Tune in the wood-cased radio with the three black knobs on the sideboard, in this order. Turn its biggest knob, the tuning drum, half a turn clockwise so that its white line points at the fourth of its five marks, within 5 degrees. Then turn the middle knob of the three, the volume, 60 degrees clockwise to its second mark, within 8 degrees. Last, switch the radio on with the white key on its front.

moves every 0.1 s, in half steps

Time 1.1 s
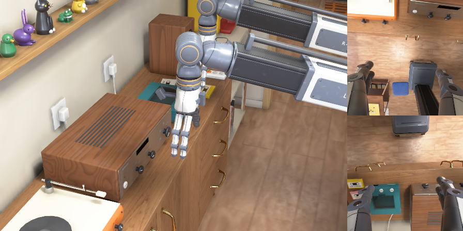C530 R526681629500600499468499405126t500425646i512574647m488574647e551625624 L509673518500600500533500594126t500575645i512426647m488426647e533618517

R503498501t500501500i500499500m500499500 L503498501t500499500i500501500m500501500
R502500499500500504500t500509500i500491500m500491500 L502500503499500503500t500491500i500509500m500509500
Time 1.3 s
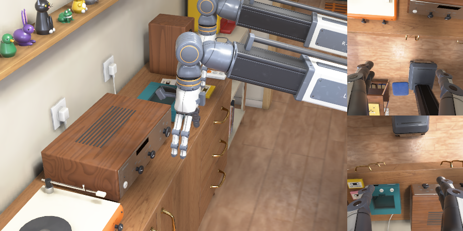C530 R526681629500600499468499405126t500426646i512573647m488573647e551625624 L509673518500600500533500594126t500574646i512427647m488427647e533618517

R500504496499500510500t500512500i500488500m500488500 L500506507498498508500t500488500i500512500m500512500
R498512492496500521500t500511500i500489500m500489500 L496520516498494520500t500489500i500511500m500511500
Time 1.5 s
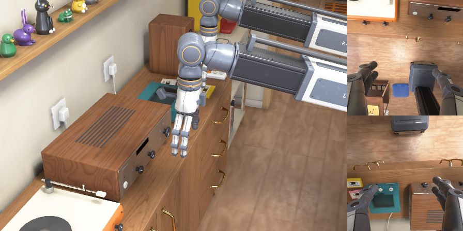C530 R526681629497600499468498405116t500433646i512566647m488566647e552625624 L509674519498600499532502595116t500567646i512434647m488434647e535619518

R497520490496502533500t500508499i500490499m500490499 L492534526498492529500t500492500i500511500m500511500
R498524489494504538500t500507500i500489500m500489500 L490544531498490536500t500493500i500511500m500511500
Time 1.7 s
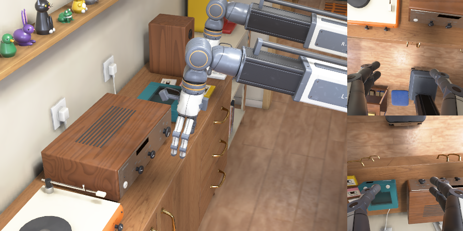C530 R525684627486599497468493406104t500438646i512560647m488560647e558628624 L507678521488599498529505595105t500562646i512440647m488440647e539623521

R496524489495504540500t500506500i500489500m500489500 L490546534500490539500t500494500i500511500m500511500
R493526488493506539500t500506500i500488500m500488500 L488550535501490541500t500494500i500511500m500511500
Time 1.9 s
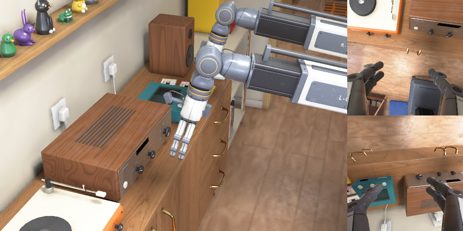C530 R524687626469595496468485406091t500443646i512551647m488551647e565632623 L505684526471596497524510597091t500557646i512448647m488448647e546629524

R494530485493508539500t500507500i500489500m500489500 L486550536503490540500t500494500i500511500m500511500
R494530485493508539500t500508500i500489500m500489500 L486552536507490540500t500493500i500511500m500511500
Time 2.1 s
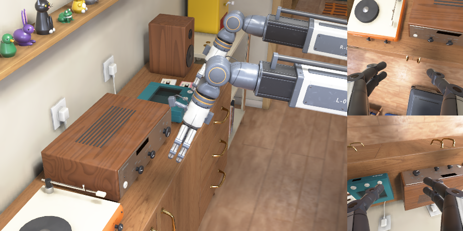C530 R523690625459591494467480408083t500446646i512546647m488546647e572637622 L504689529462592497520512597084t500555646i512453647m488453647e552635527

R493532483493508539500t500508500i500488500m500488500 L486552536509492539500t500492500i500512500m500512500
R491534484490510538500t500509500i500489500m500489500 L486552536510494541500t500491500i500512500m500512500
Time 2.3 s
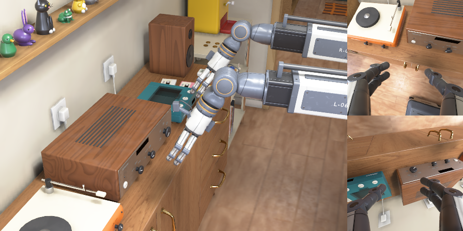C530 R521694623444582493468471410069t500452646i512538647m488538647e578643621 L501696533446584498514511598070t500549646i512461647m488461647e558643529

R490534483489512537500t500509500i500495500m500495500 L485552537512494540500t500491500i500512500m500512500
R490536483491514536500t500509500i500496500m500496500 L485554534515494538500t500491500i500505500m500505500
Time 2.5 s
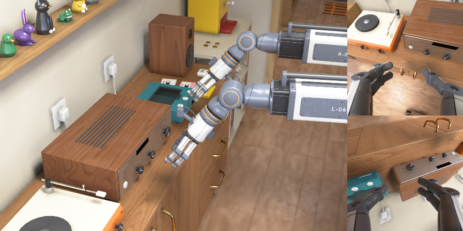C530 R520697622436576493468465412061t500456646i512534647m488534647e583650620 L500700536438578500512509599061t500545646i512467647m488467647e563651531

R489536481491516536500t500510500 L485554534517496537500t500491500i500506500m500506500
R488538479491518536500t500503499i500495499m500495499 L485552534521498536500t500489500
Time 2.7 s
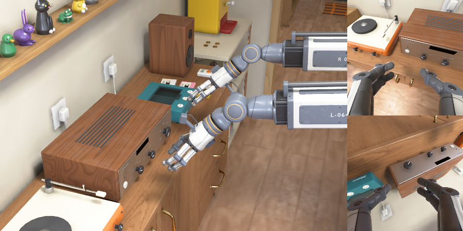C530 R518702619424565495468456416053t500463646i512533647m488533647e588657617 L497707541426567504509503600051t500538646i512470647m488470647e566659533

R488538479491518536500t500514497i500487497m500487497 L487550533523500535500t500495500i500501500m500501500
R488540479492518535500t500504499i500498499m500498499 L486548531524502532500t500490498i500509498m500509498
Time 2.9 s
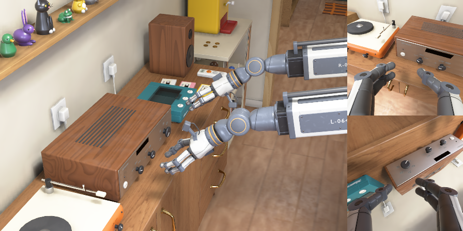C530 R516706617416555498468449420041t500468644i512526645m488526645e591665614 L495712545418557510509496600045t500534646i512472647m488472647e569668533

R486540480491520533500t500512498i500494499m500494499 L487546529525502531500t500495500i500501500m500501500
R485542479493522532500t500497501i500507501m500507501 L487544526527504530500t500491498i500507499m500507499
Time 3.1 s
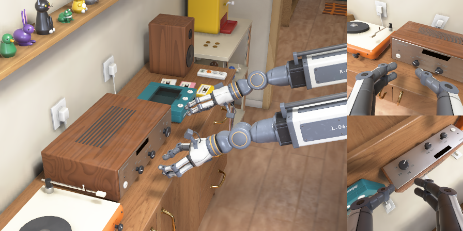C530 R514710615411545503468443424037t500472644i512526645m488526645e592673611 L494717548413546515511488599037t500529645i512475646m488475646e570677533

R484542477496524533500i500506501m500506501 L488542528529506529500t500499500i500497500m500497500
R484542477496524533500 L489540525528506528500
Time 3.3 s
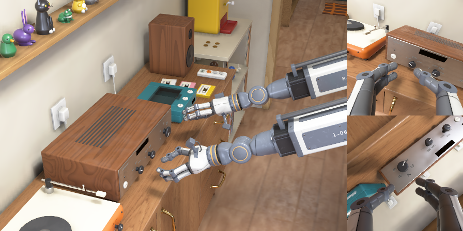C530 R512715613407535511469438428045t500468645i512531646m488531646e593682606 L492721551409535521514479597034t500527645i512475646m488475646e570686532

R484540477498526532500t500497501 L488536523530508527500
R484540477499526531500 L490534522530510527500
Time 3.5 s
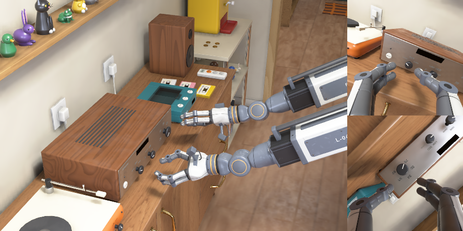C530 R510719611405524519469434431048t500467645i512532646m488532646e591691600 L491725553407524527520470593038t500528645i512473646m488473646e569695532

R485538479501526530500 L491532519530512524500
R488532484502522524500 L493526516526510520500
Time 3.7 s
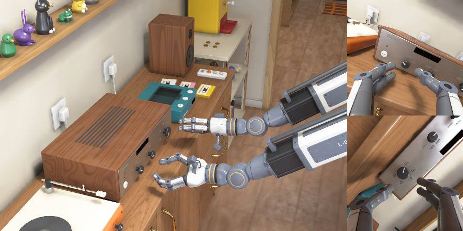C530 R509723609405515528470431434049t500466646i512532646m488532646e589700594 L490728555407513533526462589038t500528645i512473646m488473646e568703531

R490526487502518520500 L494516510519508517500
R492518491502514515500 L497508506511506510500
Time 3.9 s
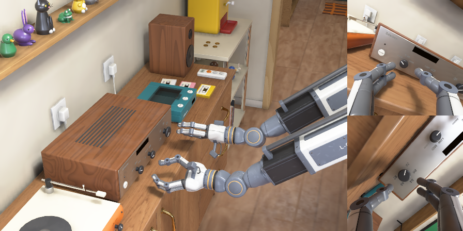C530 R508725608406510533470430435049t500466646i512532646m488532646e587706590 L489729556407507535530459586038t500528645i512473646m488473646e566710531

R496510493502508511500 L499502503505502504500
R498502497500504504500
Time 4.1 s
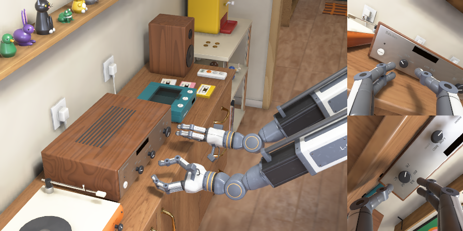C530 R507727607407505536471429435049t500466646i512532646m488532646e585709588 L489730557407505536531458585038t500528645i512473646m488473646e566711530

L503496501
hold
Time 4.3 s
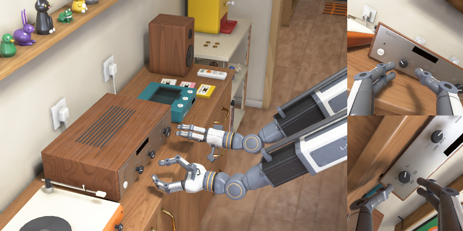C530 R507727607407505537471429436049t500466646i512532646m488532646e585710587 L489730557407505536531458585038t500528645i512473646m488473646e566711530

hold
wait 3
R503496501 L503494501
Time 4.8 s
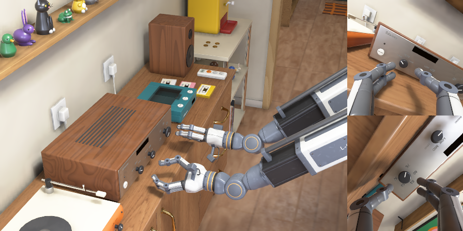C530 R507727607407506536471429436049t500466646i512532646m488532646e585710587 L489730556407505536531458585038t500528645i512473646m488473646e566711530

R503494501
hold
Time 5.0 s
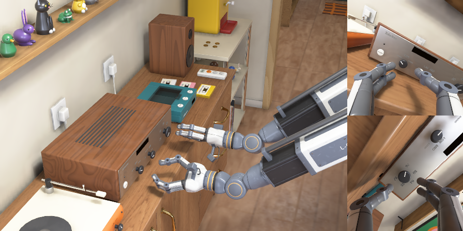C530 R507726607407506536471429436049t500466646i512532646m488532646e585709587 L489729557407505536531458585038t500528645i512473646m488473646e566711530

hold
R498500501
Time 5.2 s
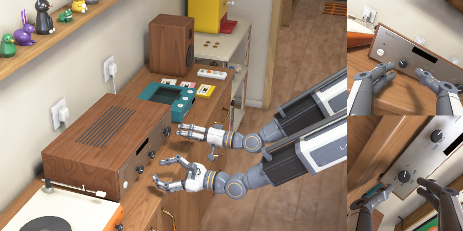C530 R507726607407506536471429436049t500466646i512532646m488532646e585709587 L489729557407505536531458585038t500528645i512473646m488473646e566711530

R484504505
R469508511501502502500
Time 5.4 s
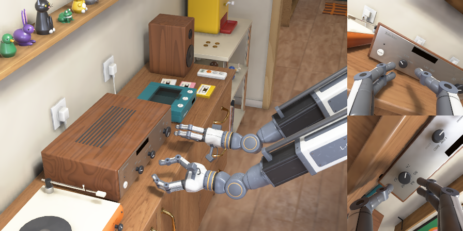C530 R505727608407506537471429436049t500466646i512532646m488532646e584710588 L489729557407505536531458585038t500528645i512473646m488473646e566711530

R458508515
R455506517
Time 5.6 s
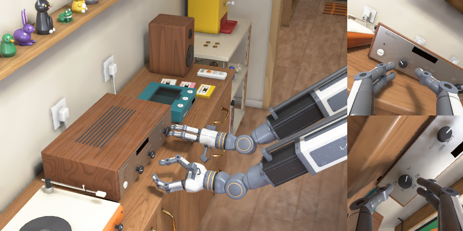C530 R500728610407505537471429436049t500466646i512532646m488532646e579712588 L489729557407505536531458585038t500528645i512473646m488473646e566711530

R464504514
R479502508t500504500i500496500m500496500
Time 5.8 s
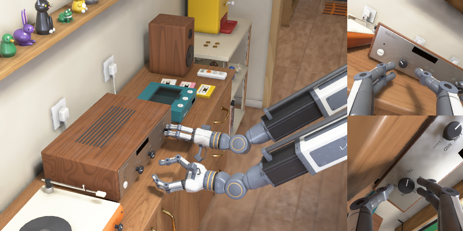C530 R496729611407505537470429436048t500466646i512532646m488532646e575713590 L489730557407505536531458585038t500528645i512473646m488473646e566711530

R490498503t500512500i500489500m500489500
R495498503t500512500i500489500m500489500
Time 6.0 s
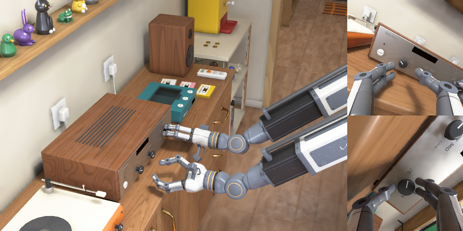C530 R495729611407505537471429436036t500473646i512527646m488527646e574713590 L489729557407505536531458585038t500528645i512473646m488473646e566711530

Rt500512500i500489500m500489500
Rt500508500i500495500m500499500
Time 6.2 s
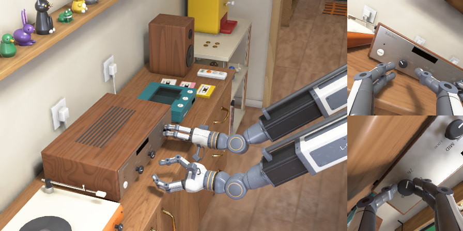C530 R495729611407505537471429436031t500476646i512524647m488525647e574713590 L489729557407505536531458585038t500528645i512473646m488473646e566711530

Rt500506498i500496499m500495499
Rt500512495i500492497m500490497
R500498500497500502500t500513494i500489496m500488496
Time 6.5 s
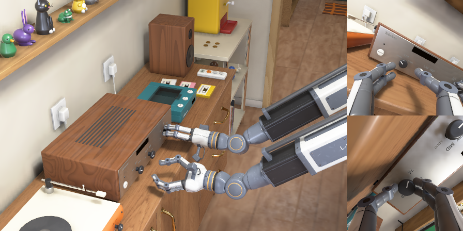C530 R495729611407505537470429436030t500477646i512524647m488526647e574713590 L489729557407505536531458585038t500528645i512473646m488473646e566711530

R500496500479502508500
R502496499457502518500t500514495i500488497m500486496
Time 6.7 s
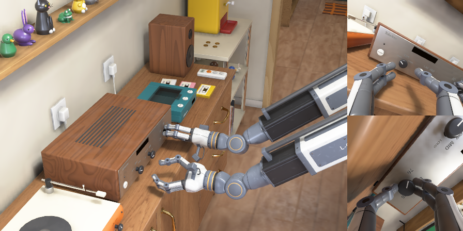C530 R495729611407505537471427437029t500478645i512524646m488525647e573713590 L489729557407505536531458585038t500528645i512473646m488473646e566711530

R502498499431504529500
R502498499410504536500t500515495m500487497
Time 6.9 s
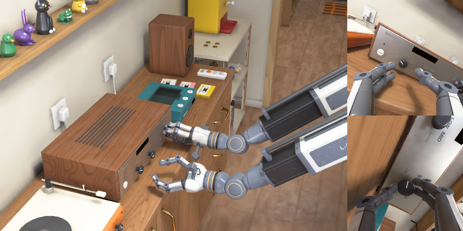C530 R495729611407505537479411460029t500478645i512523646m488524646e573713590 L489730557407505536531458585038t500528645i512473646m488473646e566711530

R501496497399506541500
R502496499397506542500t500517494i500487496m500485496
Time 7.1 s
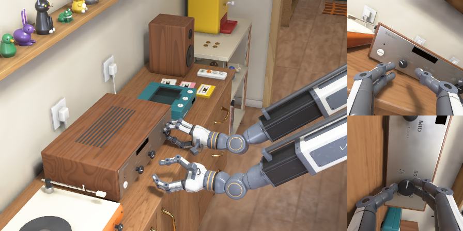C530 R495729611407505538492400494029t500478645i512523646m488524647e573713590 L489729557407505536531458585038t500528645i512473646m488473646e566711530

R502496499397506542500
R500496500397504542500
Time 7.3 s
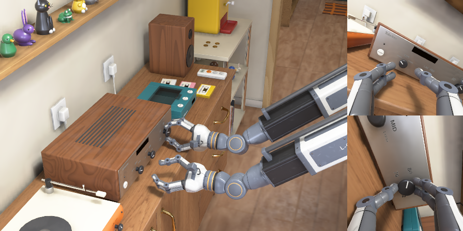C530 R495729611407505538507405531029t500478645i512523646m488524647e573713589 L489730557407505536531458585038t500528645i512473646m488473646e566711530

R500496500397504542500
R503496501397506542500
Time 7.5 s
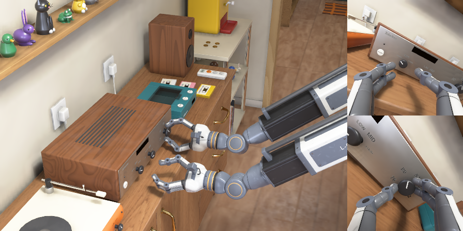C530 R495728611407505537521425563029t500478645i512523646m488524647e573713590 L489729557407505536531458585038t500528645i512473646m488473646e566711530

R501496502397506542500
R501496502397506542500
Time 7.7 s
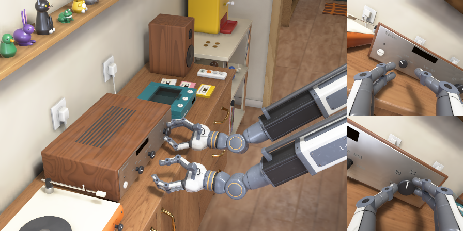C530 R495728611407505537531457585029t500478645i512523646m488524647e573712590 L489729557407505536531458585038t500528645i512473646m488473646e566711530

R501496502397506542500
R501496502397506542500
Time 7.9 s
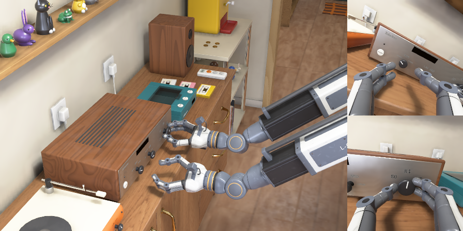C530 R495728611407505537537495593029t500478645i512523646m488524647e573712590 L489729557407505536531458585038t500528645i512473646m488473646e566711530

R502498503397506542500
R502498503402506539500
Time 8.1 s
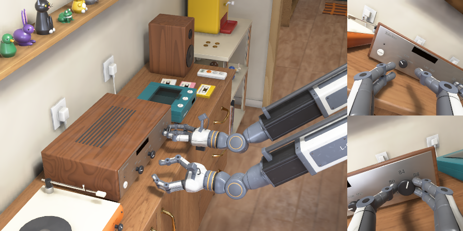C530 R495728611407505537537525590029t500478645i512523646m488524647e573712590 L489729557407505536531458585038t500528645i512473646m488473646e566711530

R501498502425506530500
R501498502451504519500
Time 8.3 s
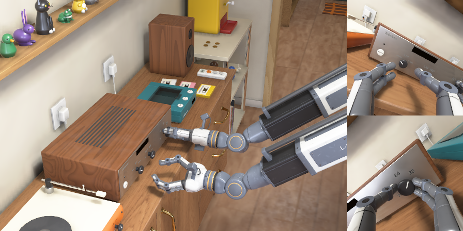C530 R495728611407505537532562572029t500478645i512523646m488524647e573712590 L489729557407505536531458585038t500528645i512473646m488473646e566711530

R503500501476502510500
hold
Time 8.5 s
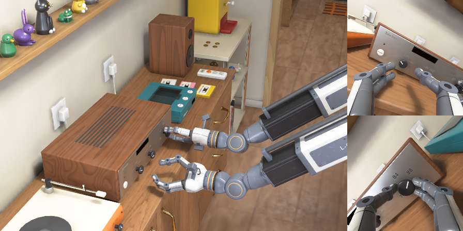C530 R495728611407504537529571565029t500478645i512523646m488524647e574712590 L489729557407505536531458585038t500528645i512473646m488473646e566711530

hold
Rt500513496i500490498m500489497
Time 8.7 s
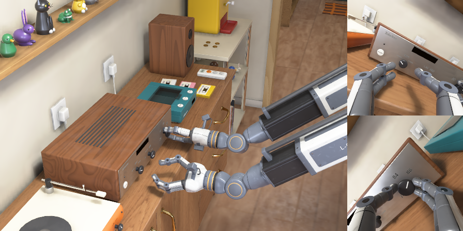C530 R495728611407504537529571564029t500478645i512523646m488524647e574712590 L489729557407505536531458585038t500528645i512473646m488473646e566711530

R508498498t500504499i500497499m500496499 L501498502
R518498494t500499500i500501500m500501500 L504498511
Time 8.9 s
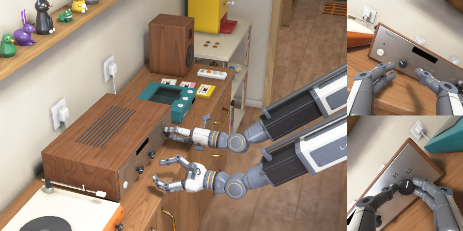C530 R496728611407504537529571564030t500477646i512523647m488524647e574712590 L489730557407505536531458585038t500528645i512473646m488473646e566711531

R530496492t500498500i500502500m500502500 L512498528
R554490494t500496500i500504500m500505500 L521498552
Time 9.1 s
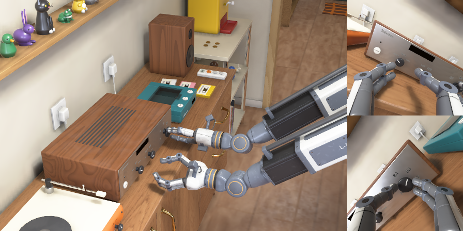C530 R499727610407505537529571564031t500476645i512524647m488525647e576712589 L491730560407505536531458585038t500528645i512473646m488473646e567711533

R578484498i500504500m500504500 L526502575
R587476514t500488500i500511500m500510500 L512508588500502500500
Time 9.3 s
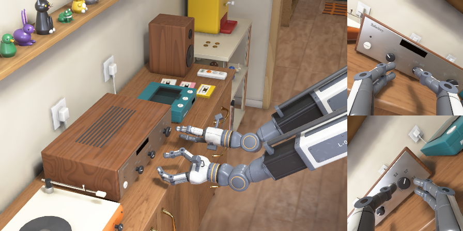C530 R508726610407505537529571564037t500473646i512526647m488528647e584710589 L493730569407505536531458585038t500528645i512473646m488473646e569711539

R582468526t500496500i500504500m500503500 L495512586
R576466539t500490500i500510500m500509500 L478510562
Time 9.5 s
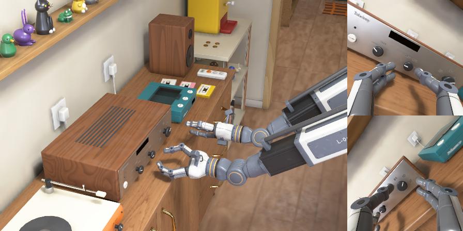C530 R517723613407505537529571564046t500468646i512531647m488532647e592707591 L492732578407505537532458585038t500528645i512473646m488473646e568713546

R569464543t500497500i500504500m500503500 L467504535
R551472535500500500500t500489500i500512500m500511500 L464500519
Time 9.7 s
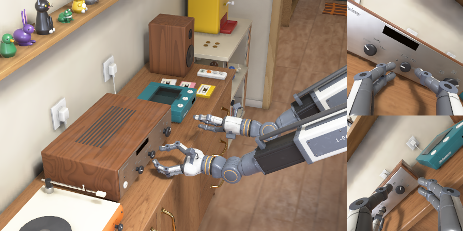C530 R522720617407505537529571564053t500465646i512534647m488535647e600703595 L489732580407505537532458585038t500528645i512473646m488473646e564714549

R531480521t500483500i500517500m500517500 L469500514t500497500i500503500m500503500
R513490511t500476500i500524500m500524500 L479500508t500489500i500511500m500511500
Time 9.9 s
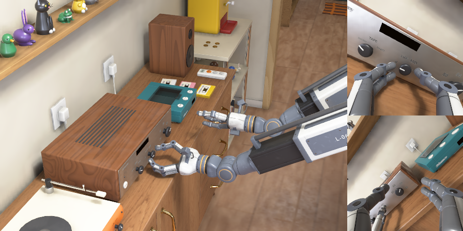C530 R526718620407505537529571564074t500454646i512545647m488545647e603701597 L485733582407505537532458585036t500527645i512474646m488474646e561715551

Rt500472499i500524500m500527499 L489498504
Rt500478500i500524499m500524499 Lt500489500i500511500m500511500
